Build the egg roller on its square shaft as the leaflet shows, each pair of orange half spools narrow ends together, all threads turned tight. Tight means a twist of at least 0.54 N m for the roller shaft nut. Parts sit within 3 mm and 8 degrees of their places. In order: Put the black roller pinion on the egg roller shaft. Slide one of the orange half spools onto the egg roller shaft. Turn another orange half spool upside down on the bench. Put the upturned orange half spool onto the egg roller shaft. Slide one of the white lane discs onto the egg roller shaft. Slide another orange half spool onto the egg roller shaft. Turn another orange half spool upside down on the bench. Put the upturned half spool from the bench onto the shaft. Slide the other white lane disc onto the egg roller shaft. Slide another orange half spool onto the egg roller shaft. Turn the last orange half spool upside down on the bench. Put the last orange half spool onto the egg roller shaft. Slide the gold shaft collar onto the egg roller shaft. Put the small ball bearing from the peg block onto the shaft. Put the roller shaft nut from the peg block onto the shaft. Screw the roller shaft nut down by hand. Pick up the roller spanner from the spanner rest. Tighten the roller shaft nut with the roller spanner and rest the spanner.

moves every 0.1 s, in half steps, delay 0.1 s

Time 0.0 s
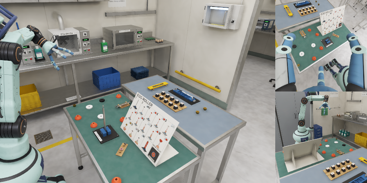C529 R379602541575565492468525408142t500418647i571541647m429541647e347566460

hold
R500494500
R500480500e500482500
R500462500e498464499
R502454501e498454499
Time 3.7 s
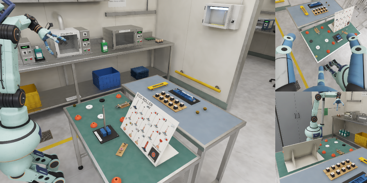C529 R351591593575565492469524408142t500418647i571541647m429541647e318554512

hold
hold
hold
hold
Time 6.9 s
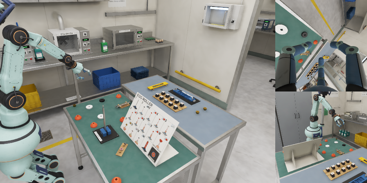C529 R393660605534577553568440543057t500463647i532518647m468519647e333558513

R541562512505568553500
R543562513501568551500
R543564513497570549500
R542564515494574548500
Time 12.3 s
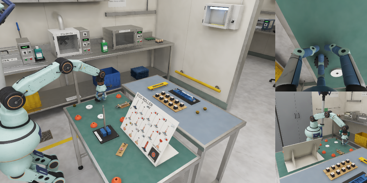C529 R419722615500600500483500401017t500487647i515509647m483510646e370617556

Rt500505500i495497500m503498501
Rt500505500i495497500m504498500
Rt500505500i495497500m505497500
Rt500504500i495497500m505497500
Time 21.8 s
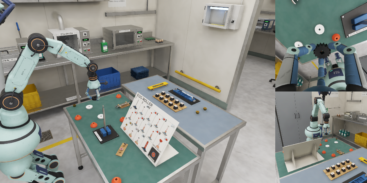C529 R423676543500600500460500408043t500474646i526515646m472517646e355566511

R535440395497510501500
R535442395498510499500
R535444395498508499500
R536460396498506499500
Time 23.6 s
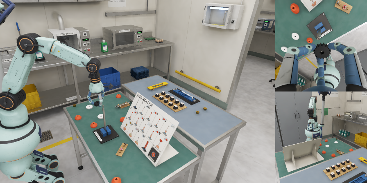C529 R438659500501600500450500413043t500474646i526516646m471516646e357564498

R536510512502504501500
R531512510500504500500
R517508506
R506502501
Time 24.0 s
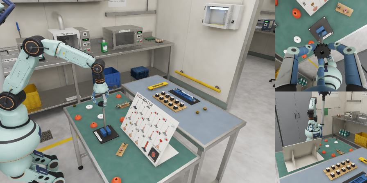C529 R444662502500600500448500415043t500474646i526516646m471516646e363568498

hold
hold
hold
R499502502
R499504502
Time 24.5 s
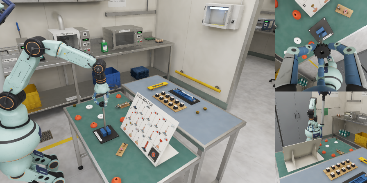C529 R445662502500600500448500415043t500474646i526516646m471516646e363568498

R500508500
R500510500
R500510500
R502510501
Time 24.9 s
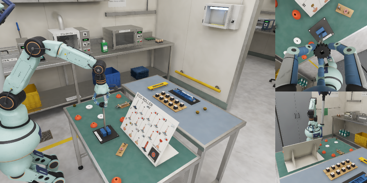C529 R445663502500600500448500415043t500474646i526516646m471516646e363569498

R502512501
R500512500
R498510499
R500510500t500508497i490493496m512494496
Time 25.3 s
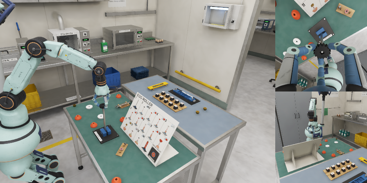C529 R445666502500600500448500415043t500474646i526516646m471516646e364569498

R500512500
R500512500
R500510500
R500508500
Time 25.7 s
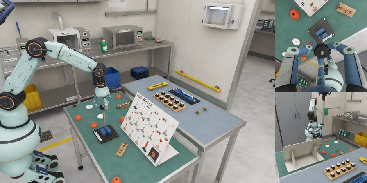C529 R445668502500600500448500415043t500474646i526515646m472517646e365570499

R500506500
hold
hold
hold
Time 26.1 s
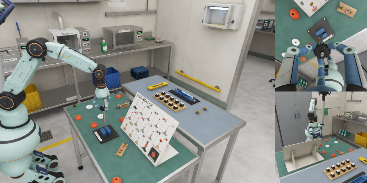C529 R445669502500600500448500415043t500474646i526515646m472517646e365570499

R500514500501500498500i489495496
R500532500501500494500
R497544501499500484500
R497546501498500471500
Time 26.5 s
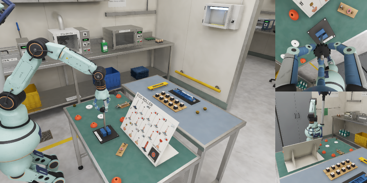C529 R445675502506600500448503415043t500474646i526515646m471517646e365570499

R496536500499500458500
R496524500498500451500
R496520500499498449500
R497522503504498453500
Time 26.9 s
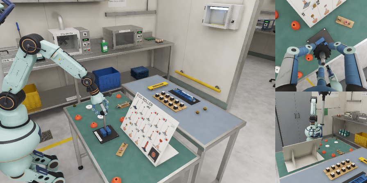C529 R445681502539592499452519414041t500475646i526516646m474516645e356564500

R497516507506498463500i489494497m508495498
R494508499500500476500i490491496m500500501
R494506493497502483500
R496508498499500484500
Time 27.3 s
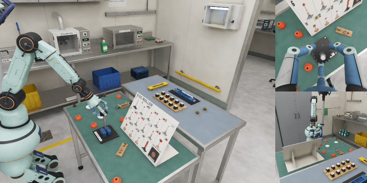C529 R445683502557582500457530415036t500475646i525515646m479512644e354563500

R497508503499500484500
R498510504500500480500i491493497
R498518504498500471500
R498530504496502470500i490492496m504498499
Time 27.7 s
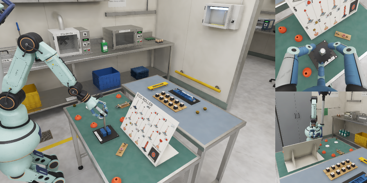C529 R445684502570571499463536414041t500475646i527514647m475515645e356564501

R499548502498502481500t500507498m507496498
R502560501498500490500
R504566502i486494495m506496499
R505566502t500509497i486495495m504497501
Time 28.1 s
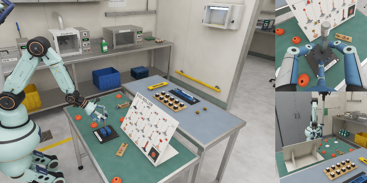C529 R444694502576565498465538414042t500474647i530513647m476515643e366572503

R507568503
R508564501
R506556501m506496500
R506542501
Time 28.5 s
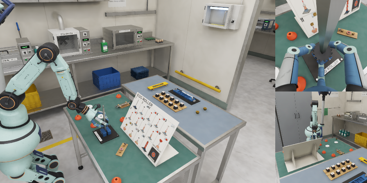C529 R444706502576565498465538414042t500474647i530514647m476515643e376580505

hold
hold
R508510501
hold
R508508501t500507497i487496496m504497501
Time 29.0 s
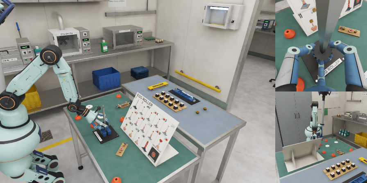C529 R444708502576565498465538414041t500475646i530514647m477514642e377582505

R505506502t500499499i493500498m499500503
R504504502t500490500i500504499m492504504
R499502502t500487501i503505500m490505504
R493500501501500498500t500489500i504505499m490505502
R482496501t500495500m495503501
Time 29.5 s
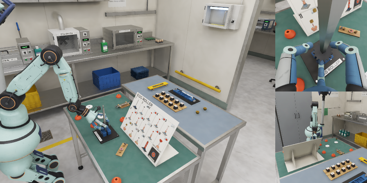C529 R444708502576565498466538414057t500462647i532519647m470518646e377582505

R473488501500498500500i502501500m495502501
R467478500500498504500i500500501m498501500
R456468509501496512500m500500499
R444464527507492519500i499499500m501499500
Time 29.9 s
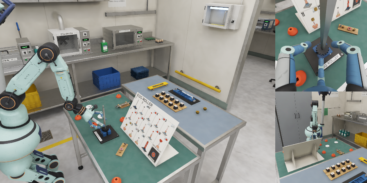C529 R436703503574567500466537414063t500461647i534520647m465520647e371576505

R441474543509490528500
R450496556509490539500
R466510561505492546500
R477512551501498551500
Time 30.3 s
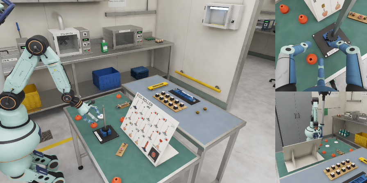C529 R425701514554584508462533413061t500461647i533519647m466519647e360567506

R485508533495506548500
R491506524495508544500
R490508526497508540500
R489520528497508540500
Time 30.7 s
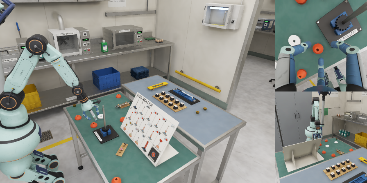C529 R421704520524597504450516415061t500461647i533519647m466519647e361569508

R491538524494508543500
R495546520496506533500
R499542511499502517500
R499526502
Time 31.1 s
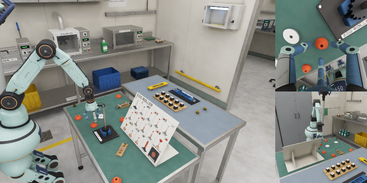C529 R419712524501600500444501417061t500461647i533519647m466519647e370577512

R498508499500500500500
hold
R500500500
hold
hold
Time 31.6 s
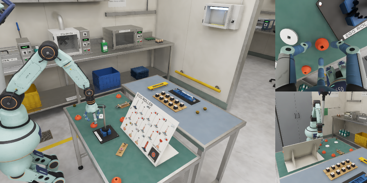C529 R419713524501600500444501417061t500461647i533519647m466519647e371578512

R496514498499496502500
R494530495499494502500
R495540496499496502500
R496544498500496500500
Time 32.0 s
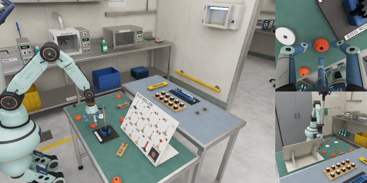C529 R418719524500600500447500415061t500461647i533519647m466519647e374581513

R497540501500498500500
R498534499
R500518500
Rt500505500i496498500m504498500
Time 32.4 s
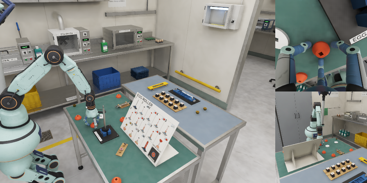C529 R418724523499600500448499415061t500461647i533519646m467518646e377585514

R500512500
Rt500505500
Rt500505500
Rt500505500i496498501
Rt500505500
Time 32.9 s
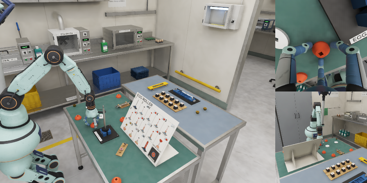C529 R418724524500600500448500415056t500466647i531518646m467519646e377585514

Rt500505500i501500501m500501501
Rt500505500i501501500
Rt500505500
Rt500505500
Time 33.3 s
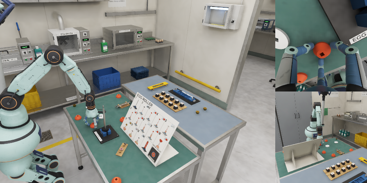C529 R418724524500600500448500415052t500470647i531518646m468519646e377585514

Rt500505500
Rt500506500
Rt500506500
Rt500506500
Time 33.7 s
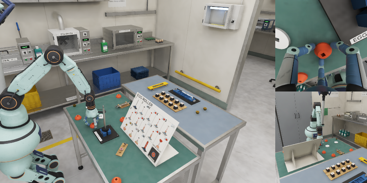C529 R418724524500600501447500415050t500474647i531519646m468519646e377584513

Rt500506500
Rt500503499i498498500m502497500
Rt500506497i493495498m506495498
Rt500507497i492495498m508494498
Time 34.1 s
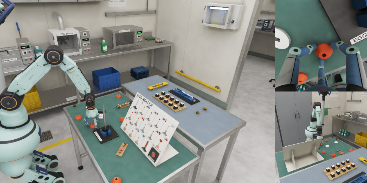C529 R418724524500600501448501415048t500477647i531518646m468519646e377585513

Ri491496499m509495499
Ri492497499
hold
hold
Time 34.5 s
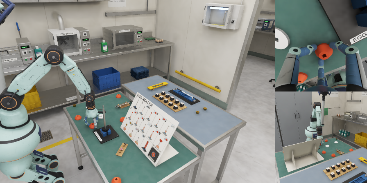C529 R418724524500600500448500415046t500478646i530517646m468518646e377585514

R500502500
R500490500
R501464498
R502438496
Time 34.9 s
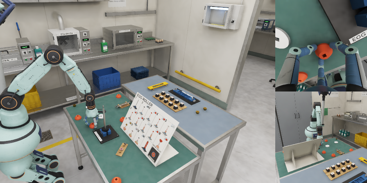C529 R418721524500600500448500415045t500479646i530517646m468518647e375582513

R508410493m509496497
R515390487
R525380478
R530380472499498502500
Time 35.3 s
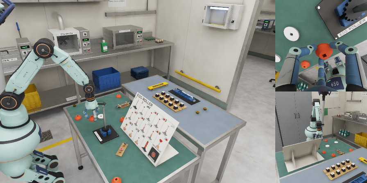C529 R421699521500600500447500415045t500479646i530517646m469518646e364571508

R536384468
R542386466500496500500
R544390465500496500500
R547392460499496502500t500504499m509497498
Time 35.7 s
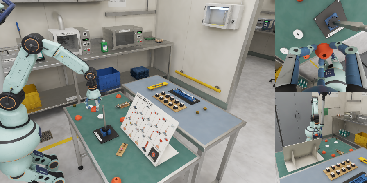C529 R430673514500600501450501414045t500479646i530517646m469518646e356564502

R557416451497496501500
R565442444
R556476453500498500500t500504498
R541498468i492497498
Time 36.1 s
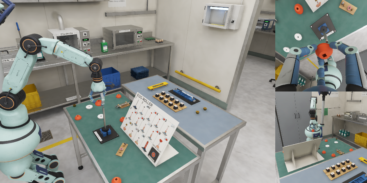C529 R442660503500600501452500413045t500479646i530517646m469519646e360566499

R520506485
R504502495498500499500
hold
R500500500
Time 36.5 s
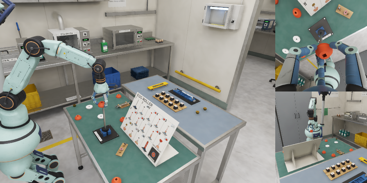C529 R444661501500600500452500412045t500479646i530517646m469519646e362568498

R502500501
R505502509500496500500
R506504516500492500500
R503504512500492500500
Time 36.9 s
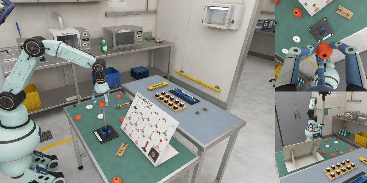C529 R445661503500600500454500411045t500479646i530517646m469519646e363568499

hold
hold
hold
hold
R500502500500502500500t500503499i491497497m510496497
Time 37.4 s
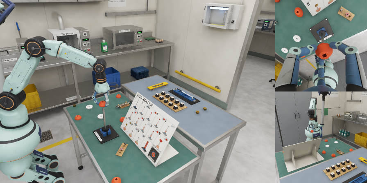C529 R445661503500600500456500410045t500479646i530517646m469519646e363569499

R500506500
R500510500
R500510500
R500510500
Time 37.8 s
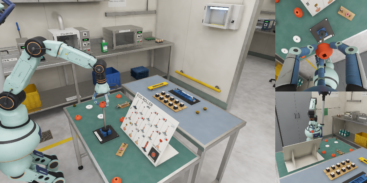C529 R445663503500600500455500411045t500478646i530517646m469519646e364569499

R500510500
R500512500
R500512500
R500510500
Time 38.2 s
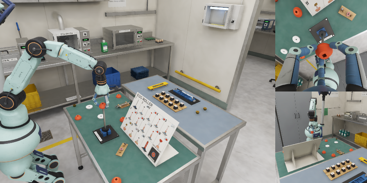C529 R445665503500600500455500411045t500478646i530517646m469519646e364569499

R500510500
R500510500
R500510500
R500510500
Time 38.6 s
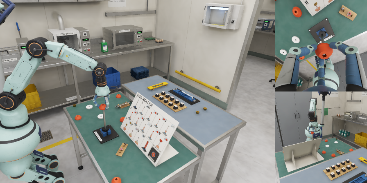C529 R445668503500600500455500411045t500478646i530517646m469519646e365570499

R500508500
R500504500
hold
Ri491498498m509495498
hold
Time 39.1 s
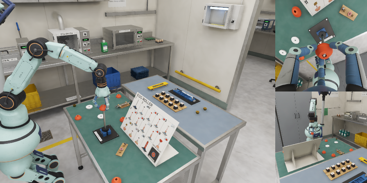C529 R445669503500600500455500411045t500478646i530517646m469519646e366570499

R500508500
R500522500499500497500
R499534502500500491500
R497544501500500480500m511496497
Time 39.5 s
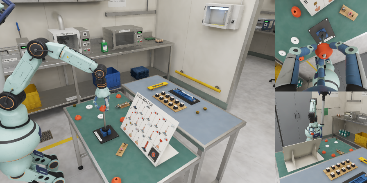C529 R445672503502600500455500411045t500478646i529518646m469518646e366570499

R496542500503500469500
R496532500503500460500
R496522500502500452500t500503499i496496499m507495499
R497518501503500451500
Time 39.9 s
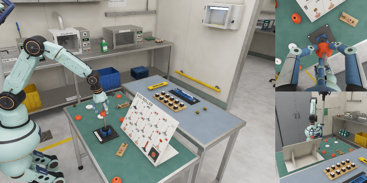C529 R445680503526597501457512411041t500481645i527516645m469519646e358565500

R502518501503500451500m507495499
R502518501500500452500i496498499m509497498
R501516498499500453500t500503500i494497499m511497498
R498514499505498456500t500504499m505499499
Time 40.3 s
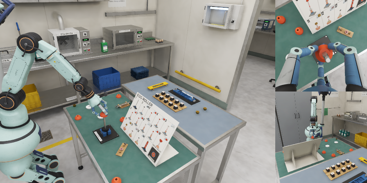C529 R445683503558582501464527411035t500482645i525514645m474515645e355563500

R498522504506498463500t500506498i496497499m502499500
R499532502504498471500i496497499m502499500
R502544501503500484500t500504499i495497499
R501552498501500494500m504499500
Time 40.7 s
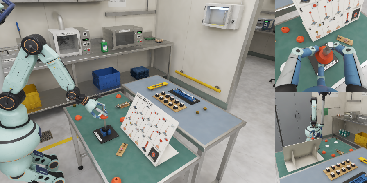C529 R445688504576565504473538411028t500486644i522512645m476513645e363569501

R501554498i496498499
R500556500t500503500i496498499m505500499
R500552500m506501499
R501542498t500504499i496497498
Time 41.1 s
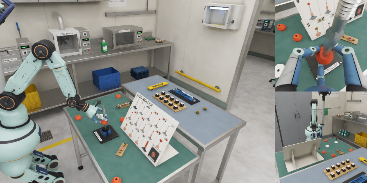C529 R446700504576564504473538411026t500487645i521511645m477512645e373577503

R501528498i495497498m506500499
hold
hold
R498500499
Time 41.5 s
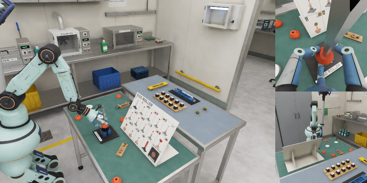C529 R446705504577564505473538411024t500488645i521510645m477512646e376580503

hold
R499498497500500500500t500502499i498499499m503500499
R499496497t500501500i499500500m499500500
R496494498t500498500i502501500m498501500
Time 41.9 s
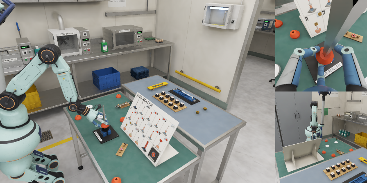C529 R446705504577564505473538412025t500488645i521510645m476512646e376580503

R492494499t500496500i504503500m497502500
R487494499t500482501i510507501m491506500
R478492499t500476501i516511501m485510500
R470484499499500502500i511508501m487509500
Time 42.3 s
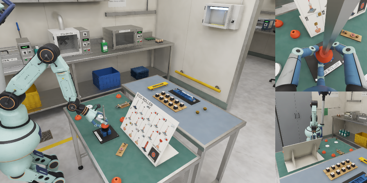C529 R444704503577564505473538411043t500476646i527514645m470516646e374578503

R463470499499500506500t500490500i504503501m493505500
R449462505494494517500i499500500m500501500
R434460520486482526500i498499500m504498500
R428472538478468529500m506497500
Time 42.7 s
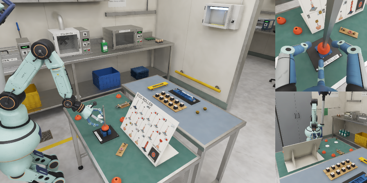C529 R434697504571570505474533409066t500462646i535519646m461522646e361568502

R431494550473458530500
R435508556472452527500
R439512558472446527500
R439512558473446525500
